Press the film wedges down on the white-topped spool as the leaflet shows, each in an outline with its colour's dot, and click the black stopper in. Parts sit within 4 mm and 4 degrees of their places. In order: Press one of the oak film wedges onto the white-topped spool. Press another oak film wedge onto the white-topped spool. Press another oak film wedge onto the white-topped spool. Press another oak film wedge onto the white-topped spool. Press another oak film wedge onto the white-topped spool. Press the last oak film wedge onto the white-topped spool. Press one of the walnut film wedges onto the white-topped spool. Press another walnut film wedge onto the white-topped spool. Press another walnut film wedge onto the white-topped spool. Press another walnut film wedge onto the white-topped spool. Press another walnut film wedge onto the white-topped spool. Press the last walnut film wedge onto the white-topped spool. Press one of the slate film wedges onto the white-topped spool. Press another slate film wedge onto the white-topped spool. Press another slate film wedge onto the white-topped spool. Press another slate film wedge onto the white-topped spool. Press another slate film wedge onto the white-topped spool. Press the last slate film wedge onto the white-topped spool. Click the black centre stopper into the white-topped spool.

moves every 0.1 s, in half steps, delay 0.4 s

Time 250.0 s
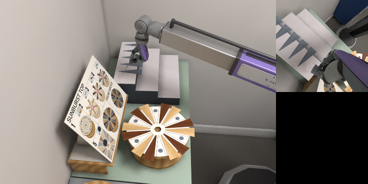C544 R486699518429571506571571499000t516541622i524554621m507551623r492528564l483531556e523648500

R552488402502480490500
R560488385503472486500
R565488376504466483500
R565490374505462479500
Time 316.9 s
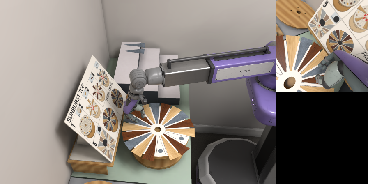C544 R492729450546589503412546493024t515528622i524567623m506567623r491531579l482532570e518673455

R520492641495610488500
R522492640494610490500
R523494636494608492500
R524496634491608496500
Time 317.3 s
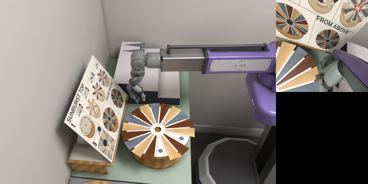C544 R494727478542585469432553551024t515528622i524567623m506567623r491531579l482532570e519671479

R524496632490608498500
R526496633490608498500
R527496631490606499500
R526498633489608503500
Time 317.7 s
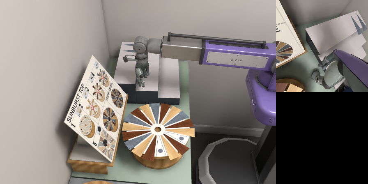C544 R497726504512580442489559580024t515528622i524567623m506567623r491531579l482532570e522670504

R525500630491604504500
R525500630493602504500
R524502632494598507500
R523502630496588507500
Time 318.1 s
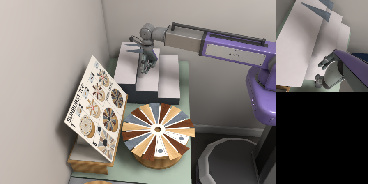C544 R500725531467575443545565561024t515528622i524567623m506567623r491531579l482532570e529670528

R520506625499562504500
R516508616500536502500
R513510596501516502500
R512510573
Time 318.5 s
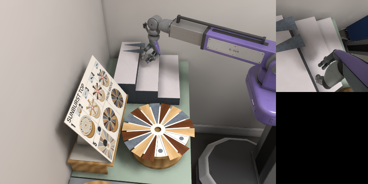C544 R503726558434571474569570516024t515528622i524567623m506567623r491531579l482532570e539671548

R509508544
R507506522
R504504507
hold
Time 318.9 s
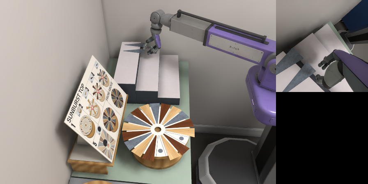C544 R506728580429569490570572498024t515528622i524567623m506567623r491531579l482532570e542673565

hold
hold
hold
hold
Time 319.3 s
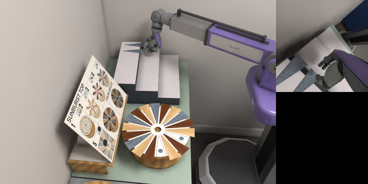C544 R507729585429569490570572499024t515528622i524567623m506567623r491531579l482532570e543674571

R500500498
R501500496
hold
R500498498
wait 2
R491508502500500498500
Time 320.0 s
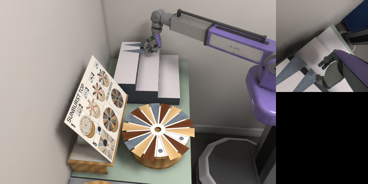C544 R507729585429569490570572499024t515528622i524567623m506567623r491531579l482532570e543674570

R480516505t500501500m500499500
R472514505
R472504503t500502500i500496500m500498500
R479496501t500503499i499496499m500498499
R485490500t501507498i499494499m500496499r500499497l501500499
R492488500t500503500i500497500m500497500r500500499l500500501
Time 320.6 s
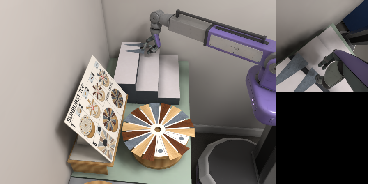C544 R505731585429570491570571499024t515528622i524567623m506567623r491531579l482532570e541676571

R496488499t500499500i500501500m500501500
R500492500t500504499i500499500m500498499r500500498l500500499
Rt500501501m500497501r500500499l500501501
Rt500502500m500499500l501501500
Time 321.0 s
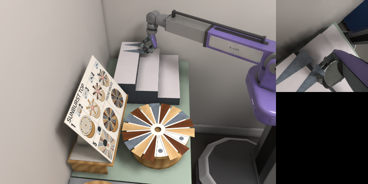C544 R500731586429570491570571499016t515532621i523562623m506564622r491531578l482532570e536676571

Rt500506498i500496499m500497499r500499497l501500498
Rt500501500i500498499m500498500r500500501l500500501
Rt500502501i500497499m500496501r500500501
Ri500501501m500497501
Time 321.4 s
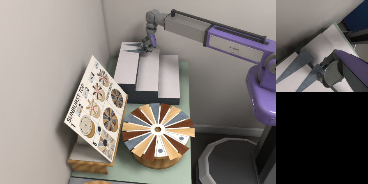C544 R499730586429570491570571499011t515535621i523561623m506562622r491531577l482532569e535675572

Rt500503501i500502501m500495500
Rt500504500m500494500
Rt500505500i500498500m500495500
Ri500496499
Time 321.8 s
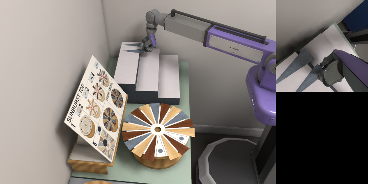C544 R499730586429570491570571499006t515537621i523557621m506559623r491531578l482532570e536675572

Rt500500499i500496499m500499499
Ri500496499
hold
hold
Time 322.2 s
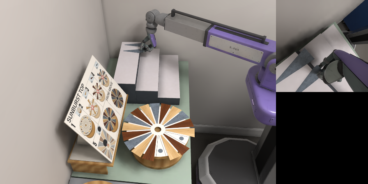C544 R500730586429570491570571499001t515540623i523559622m506553624r491531578l481532570e536675572

R498486500t500507498m500497499r500500498l501500499
R492472500500502500500t501513495i499497499m499494497r500499496l502499497
R484456500t502515493i499495498m499492496r500499496l502499496
R479446501t502514494r500499496l502499496
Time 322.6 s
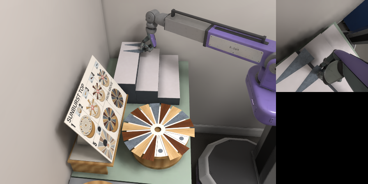C544 R499730586429570491570571499000t515539622i524554621m506553623r491531578l481532570e536675572

R477438500i499495498r500499496l502500496
R479430501t501512495i498493498m499490495r500499496l501499496
R481430501m499491496r500499496l501499496
R484428500r500499496l501499496
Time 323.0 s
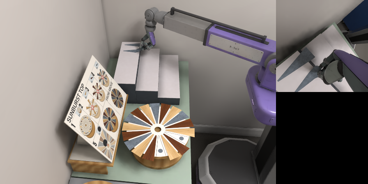C544 R498725586429570491570571499000t515542621i523554621m506553623r492531576l483531567e534671572

R494424499m500492496r500499496
R502426499r500499496l500501498
R504450499r500499496
R504478501
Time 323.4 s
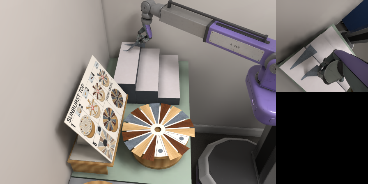C544 R492713586429570491571571499000t516542621i523554621m505552623r492529571l484530562e529660572

Rr500500497l500501499
hold
hold
R506496467500494500500t500512495r500501498
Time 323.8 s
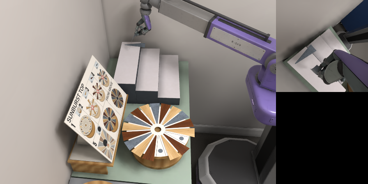C544 R492700586429570491571571498000t515542621i523554621m506552623r492528567l483530558e528649573

R511494431500484500500
R515492394500452498500
R516492380501418494500
R513492375502398492500
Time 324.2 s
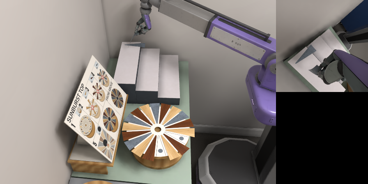C544 R492699586429570491570571498000t515542621i523554621m506552623r492528565l483531557e528648573

R510494379504392493500
R507494384504390493500
R506494388505390495500
R503494389507390496500
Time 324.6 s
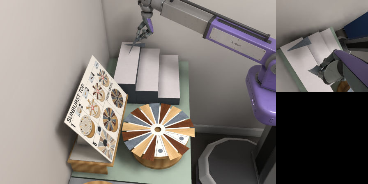C544 R494698568436571471569570520000t515542621i523553621m506552623r492529565l483531557e530647560

R505494390507390498500
R503494389506390500500
R505494390506390501500
R505494390508392502500
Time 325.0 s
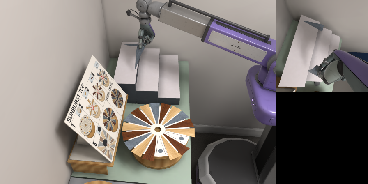C544 R497698543476575439538565565000t515542621i523553621m506552623r492529565l483531557e525646543

R508496388507392504500
R510496387507392506500
R512498388504392507500
R515498386502390507500
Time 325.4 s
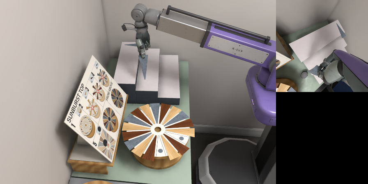C544 R500697521524579443482561577000t515542621i523553621m506552623r492529565l483531557e520645522

R517498387502390507500
R519498385500390508500
R521498384498392510500
R523500384498392510500
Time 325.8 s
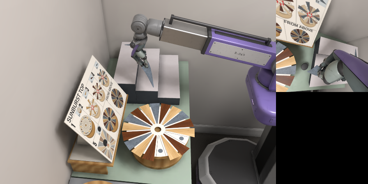C544 R502697499552582478431556546000t515542621i523553621m506552623r492529565l483531557e522645498

R526500383499392510500
R528502381499392510500
R529504379499392512500
R532508376497392514500
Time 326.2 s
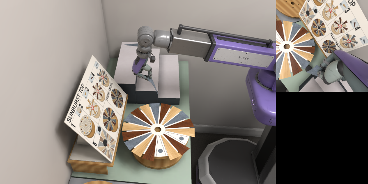C544 R505697477548585520416551485000t515542621i523553621m506552623r492529565l483531557e528645476

R532512374495394513500
R529516377494404509500
R524520390492422500500
R516528411494454492500
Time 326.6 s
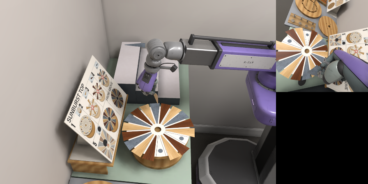C544 R509698454515587547446547430000t515542621i523553621m506552623r492529565l483531557e538646457

R509536432497482489500
R505538448499498489500
R503538457501502490500
R502536459500502494500
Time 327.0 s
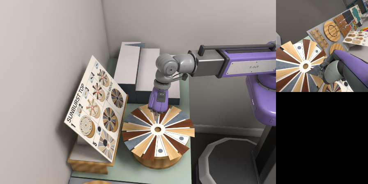C544 R513701429479588542498543410000t515542621i523553621m506552623r492529565l483531557e544649441

R501534457499500496500t499511495r500500498
R503534457
R502530461
R503524472
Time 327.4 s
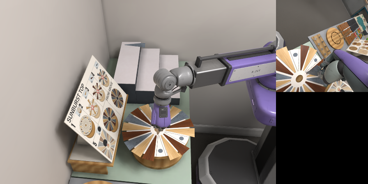C544 R515709417483590541508542410000t515542621i523553621m506552623r492529565l483531557e540655431

R502514484
R501506494
hold
hold
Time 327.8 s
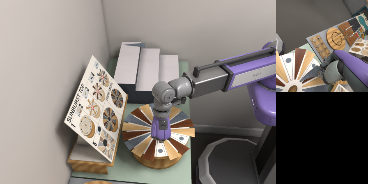C544 R515716408484590541509542410000t515542621i523553621m506552623r492529564l483531557e539661424

R502498500
hold
hold
hold
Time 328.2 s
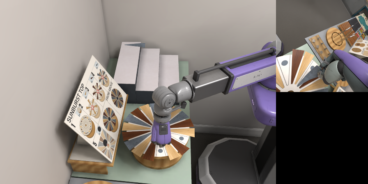C544 R515718406484590540509542410000t515542621i523553621m506552623r492529564l483531557e539663422

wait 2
R503498505
hold
R501498504
hold
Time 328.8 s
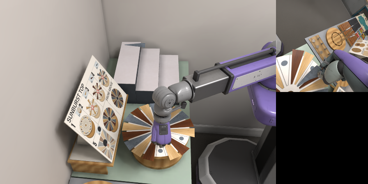C544 R515718406484590540509542410000t515542621i523553621m506552623r492529564l483531557e539663422

hold
hold
R502510490500502502500
R501522480
R502528476
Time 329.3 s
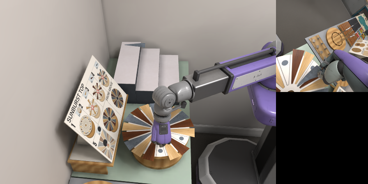C544 R515718406484590540509542410000t515542621i523553621m506552623r492529564l483531557e539663422

R501526482
R502528486
R503532488
R502534490
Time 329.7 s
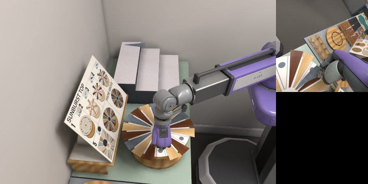C544 R515721403484590541508542410000t515542621i523553621m506552623r492529564l483531557e539665420

R502534492
R502534492
R502530490t500508497i499496499m500494497
R503520495t500503499i500499499m500498499r500500499
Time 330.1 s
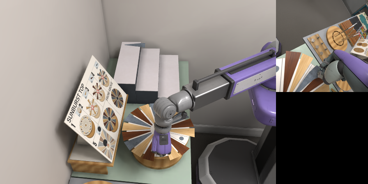C544 R515728400484590541508542410000t515542621i523553621m506552623r492529564l483531557e539670417

Rt500499500i500501500m500501500r500500501
Rr499500500
Rt500499500m500501500r500500499
Ri500501501m500501500r500500499
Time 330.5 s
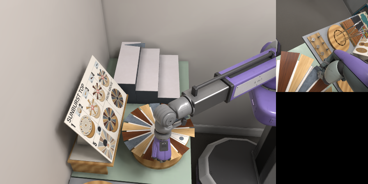C544 R515734398484590541508542410000t515541621i523553621m506552623r492529564l483531557e539676415

Rt500497500i500504501m500503500
Rt500493500i500509502m500508500r500500503l500500503
Rt500490500i500513502m500511500r499501507l500500504
Ri501513501r499501505l500500509
